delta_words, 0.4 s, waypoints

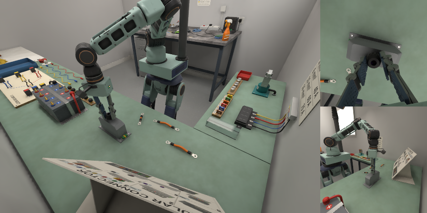R -261 441 505, 1 100 0, -99 1 15, 32. Base. Camera 1406, -3 62 78, 100 4 0

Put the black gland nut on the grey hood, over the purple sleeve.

R right 0 cw 6 close 8 B500500500
